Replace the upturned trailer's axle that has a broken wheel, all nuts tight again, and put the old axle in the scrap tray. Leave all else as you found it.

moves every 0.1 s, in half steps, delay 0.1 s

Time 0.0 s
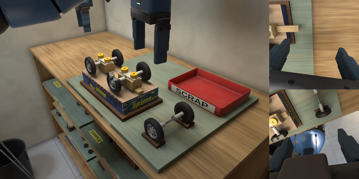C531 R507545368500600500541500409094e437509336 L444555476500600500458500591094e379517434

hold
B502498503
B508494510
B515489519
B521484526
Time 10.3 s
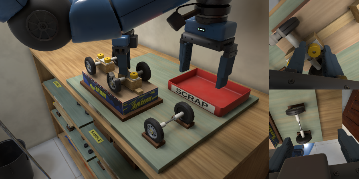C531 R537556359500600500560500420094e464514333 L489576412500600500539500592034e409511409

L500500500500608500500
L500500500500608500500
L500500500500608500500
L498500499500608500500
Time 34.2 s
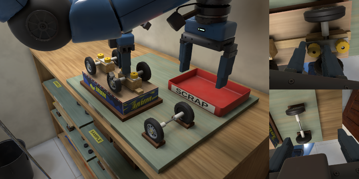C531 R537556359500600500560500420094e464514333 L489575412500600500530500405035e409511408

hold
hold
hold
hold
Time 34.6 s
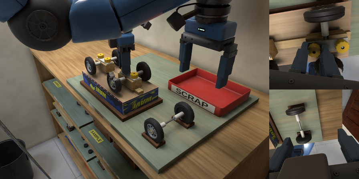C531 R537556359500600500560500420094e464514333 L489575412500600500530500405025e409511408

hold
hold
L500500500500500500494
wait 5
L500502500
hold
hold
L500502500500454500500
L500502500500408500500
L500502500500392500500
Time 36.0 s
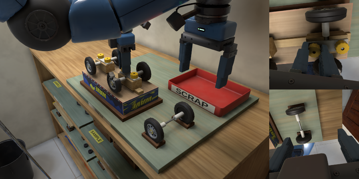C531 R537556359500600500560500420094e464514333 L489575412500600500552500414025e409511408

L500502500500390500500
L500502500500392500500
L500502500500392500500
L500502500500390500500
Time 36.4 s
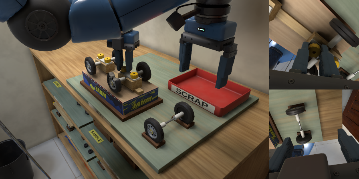C531 R537556359500600500560500420094e464514333 L489575412500600500598500479025e409511409

L500502500500390500500
L500502500500390500500
L500502500500390500500
L500502500500390500500
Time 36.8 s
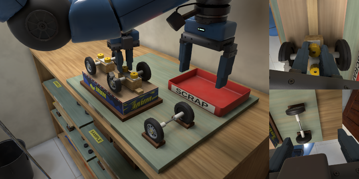C531 R537556359500600500560500420094e464514333 L489575412500600500582500558025e409511409

L500502500500392500500
L500502500500392500500
L500502500500390500500
L500502500500390500500
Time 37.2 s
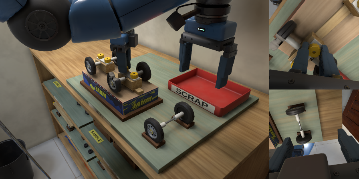C531 R537556359500600500560500420094e464514333 L489575412500600500514500599025e409511409

L500502500500390500500
L500502500500390500500
L500502500500390500500
L500502500500392500500
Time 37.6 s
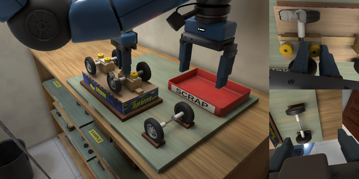C531 R537556359500600500560500420094e464514333 L489575412500600500436500577025e409512409

L500502500500392500500
L500502500500390500500
L500502500500390500500
L500502500500390500500
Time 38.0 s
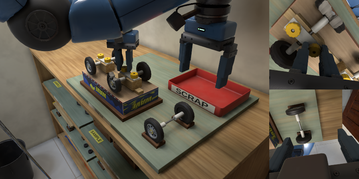C531 R537556359500600500560500420094e464514333 L489575412500600500400500506025e409512408

L499502502500390500500
L499502502500392500500
L500502500500392500500
L498502499500390500500
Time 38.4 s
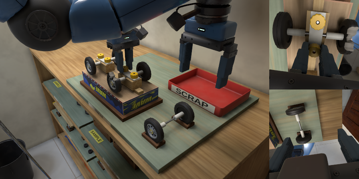C531 R537556359500600500560500420094e464514333 L489575412500600500427500431025e409511409

L498500499500398500500
L500498500500438500500
L500494500500478500500
hold
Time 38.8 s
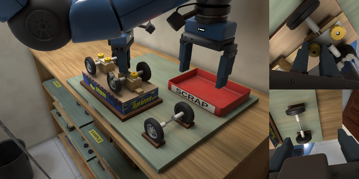C531 R537556359500600500560500420094e464514333 L489575412500600500478500402025e409512408

hold
hold
L499482502
L499468506500504500500
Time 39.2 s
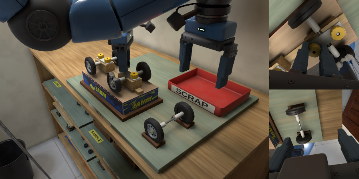C531 R537556359500600500560500420094e464514333 L489574412500600500479500402025e409512408

L499474511500524500500
L500486513500548500500
L500492520500572500500
L501496527500590500500
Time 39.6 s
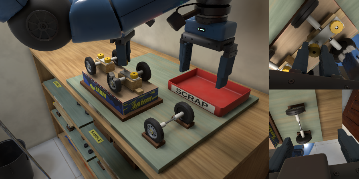C531 R537556359500600500560500420094e464514333 L489569415500600500454500411025e409512410

L501498531500598500500
L501498531500600500500
L501500531500600500500
L499500530502600501500
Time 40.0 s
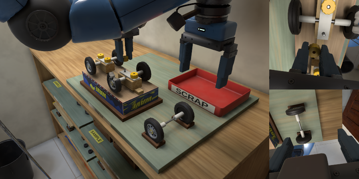C531 R537556359500600500560500420094e464514333 L489569421500600500406500465025e410511413

L499502530502602501500
L501506527500598500500
L500516524500586500500
L500530524500568500500
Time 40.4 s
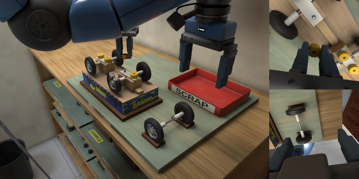C531 R537556359500600500560500420094e464514333 L489570428500600500408500538025e410510415

L500552515500540500500
L500568504
L500560500
L500542500
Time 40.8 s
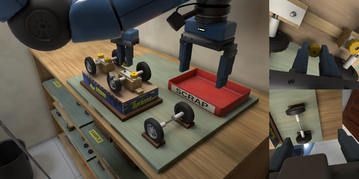C531 R537556359500600500560500420094e464514333 L489582430499600500420500560025e412509416

L500526500
L498518499
L500510500
L500504500500500500510
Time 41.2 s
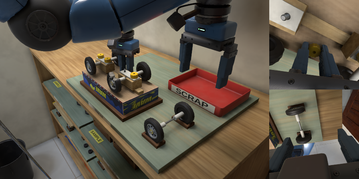C531 R537556359500600500560500420094e464514333 L489588430500600500420500560025e414508416

L500500500
hold
hold
hold
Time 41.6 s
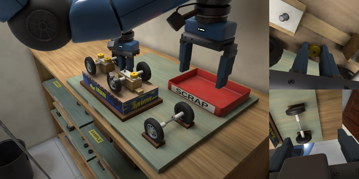C531 R537556359500600500560500420094e464514333 L489588430500600500420500560035e414508416

hold
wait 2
L500476500
L500452500
L498442499
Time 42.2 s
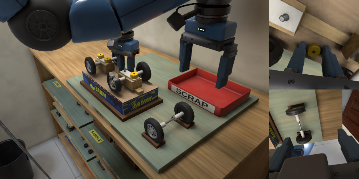C531 R537556359500600500560500420094e464514333 L489585430500600500420500560035e412509416

L498442499
L500442496500502500500
L502448490500510500500
L504466482500540500500
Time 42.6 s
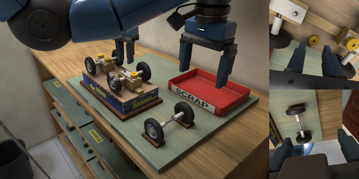C531 R537556359500600500560500420094e464514333 L489572430500600500421500561035e410510415

L508484473500574500500
L510494463499592502500
L510498458499598502500
L511500457500600500500
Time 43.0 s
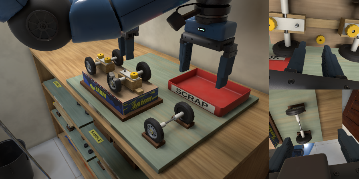C531 R537556359500600500560500420094e464514333 L491569423500600500466500594035e412509413

L511500457501600498500
L511500457500602500500
L511500457500602500500
L511498457500600500500
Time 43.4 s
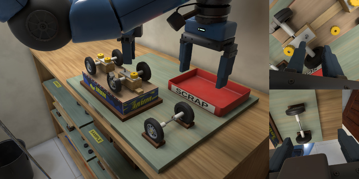C531 R537556359500600500560500420094e464514333 L494569414500600500541500591035e414508409

L510498458500600500500
L510500458500596500500
L509502462500588500500
L506506472500566500500
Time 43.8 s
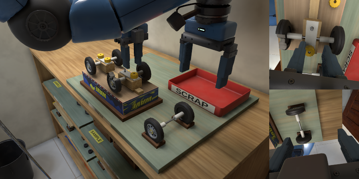C531 R537556359500600500560500420094e464514333 L496569404500600500592500539035e417506405

L505510485500540500500
L501508494500518500500
hold
hold
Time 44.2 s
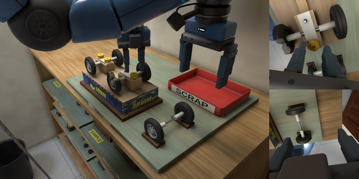C531 R537556359500600500560500420094e464514333 L497571401500600500599500513035e418505404

hold
L500512500
L500524500
L499524502
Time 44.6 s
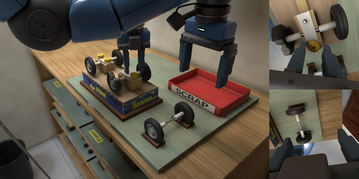C531 R537556359500600500560500420094e464514333 L497573401500600500599500514035e418505404

L499520502
L500512500
L500504500
L500500500
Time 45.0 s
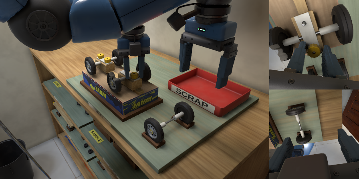C531 R537556359500600500560500420094e464514333 L497576401500600500599500514035e418505404

L500500500500500500479
hold
hold
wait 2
L500500500
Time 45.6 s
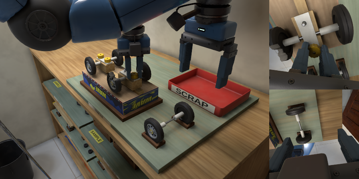C531 R537556359500600500560500420094e464514333 L497576401499600500599500514024e418504404

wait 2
L500500500501456498500
L500500500501414498500
L500500500498398499500
L500500500498398499500
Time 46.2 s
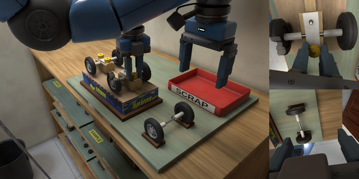C531 R537556359500600500560500420094e464514333 L497576401500600500585500553024e418505404

L500500500500398500500
L500500500500398500500
L502500501500398500500
L502500501500398500500
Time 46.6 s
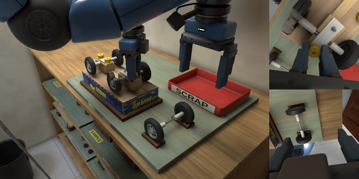C531 R537556359500600500560500420094e464514333 L497576401500600500523500597024e418505404

L502500501500398500500
L502500501500398500500
L502500501500398500500
L501500503500398500500
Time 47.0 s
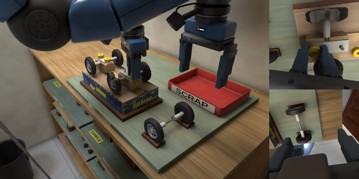C531 R537556359500600500560500420094e464514333 L497576401500600500448500586024e418505404

L501500503500398500500
L501500503500398500500
L501500503500398500500
L501500503500398500500
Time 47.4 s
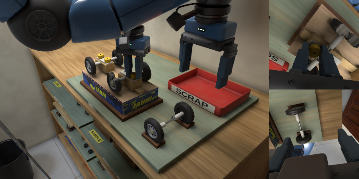C531 R537556358500600500560500420094e464514333 L497576401500600500403500525024e418505404

L499500502500398500500
L499500502500398500500
L499500502500398500500
L499500502500398500500
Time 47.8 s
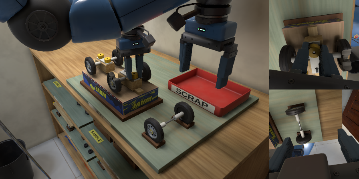C531 R537556359500600500560500420094e464514333 L497576401500600500413500450024e418505404

L499500502500398500500
L499500502500406500510
L499500502500442500500
L499500502500480500500
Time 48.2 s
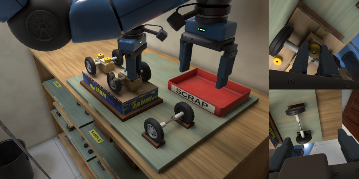C531 R537556359500600500560500420094e464514333 L497576401500600500467500406024e418505404

hold
hold
hold
L500498500500508500500
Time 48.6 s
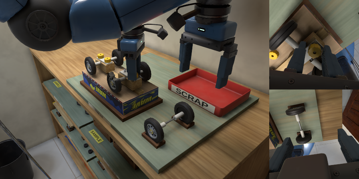C531 R537556359500600500560500420094e464514333 L497576402500600500471500404034e418505404

L500498500500546500500
L501498498500586500500
L499500497500604500500
L498500499500608500500
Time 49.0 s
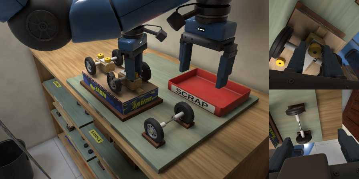C531 R537556359500600500560500420094e464514333 L497576401500600500433500426034e418505404

L499500502500608500500
L500498500500608500500
L500498500500608500500
L500500500500608500500
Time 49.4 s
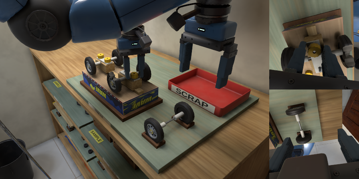C531 R537556359500600500560500420094e464514333 L497576401500600500400500499034e418505404

L500500500500606500500
L500500500500608500500
L498498499500608500500
L498498499500608500500
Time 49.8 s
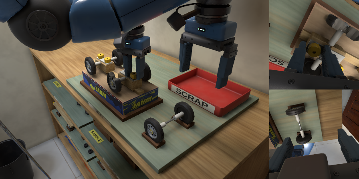C531 R537556359500600500560500420094e464514333 L497576401500600500431500573034e418505404

L500500500500608500500
L500500500502608501500
L500500500502608501500
L500500500500608500500
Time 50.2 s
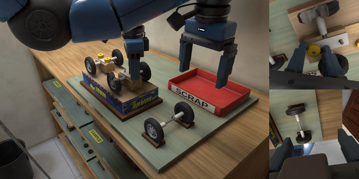C531 R537556359500600500560500420094e464514333 L497576401500600500507500600034e418505404

L500498500500606500500
L498498499500606500500
L498500499500608500500
L500500500500608500500
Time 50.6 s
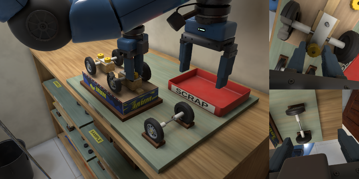C531 R537556359500600500560500420094e464514333 L497576401500600500578500563034e418505404

L500500500500608500500
L500498500500608500500
L500500500500608500500
L500500500500608500500
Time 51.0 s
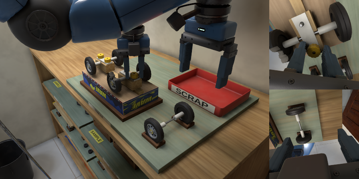C531 R537556359500600500560500420094e464514333 L497576401500600500599500486034e418505404

L500498500500606500500
L498498499500606500500
L498500499500608500500
L499500502500602500500
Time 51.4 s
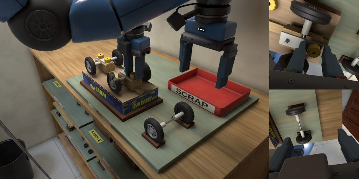C531 R537556359500600500560500420094e464514333 L497576401500600500557500418034e418505404

L500500500500562500500
L500500500500520500500
hold
L500498500500500500486
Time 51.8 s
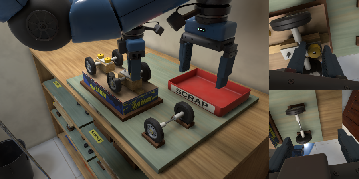C531 R537556359500600500560500420094e464514333 L497576401500600500523500403034e418504404

hold
hold
hold
hold
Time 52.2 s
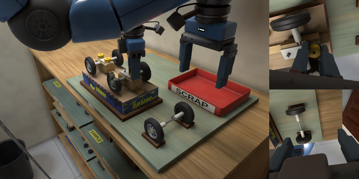C531 R537556359500600500560500420094e464514333 L497576401500600500522500403025e418504404

hold
L499500502500500500494
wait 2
L500500500500454500500
L500500500500408500500
L500500500501394498500
L500500500501392498500
